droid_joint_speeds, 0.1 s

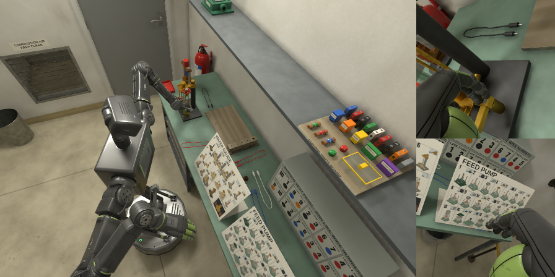R joints 32 96 13 137 -80 91 -132, 302 -316 1205, 0 0 -100, 100 0 0, 96, tips 15 -12 123, 21 106 124, 4 106 125, -13 107 122, -28 104 102. L joints 37 113 -85 124 30 -54 122, 212 583 902, -1 3 -100, -31 -95 -2, 64, tips 15 -7 124, 23 -86 125, 6 -86 125, -10 -41 66, -21 -39 59. Torso joints 469. Base. Camera 395 -549 2114, 0 60 -80, 100 6 4

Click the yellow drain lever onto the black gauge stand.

[-0.02, 0.04, 0.01, 0.00, 0.01, -0.04, 0.00, 0.00, 0.000, 0.000, 0.000, 0.000, 0.000, 0.000, 0.000, 0.000, 0.000, 0.000, 0.000, 0.000, 0.000, 0.000, 0.000, -0.01, -0.07, -0.06, -0.05, -0.07, 0.01, 0.06, 0.33, 0.000, 0.000, 0.000, 0.009, 0.000, -0.001, 0.004, -0.010, 0.004, 0.000, 0.000, 0.000, 0.000, 0.000, 0.000, -0.001, 0.000, 0.000, 0.00]
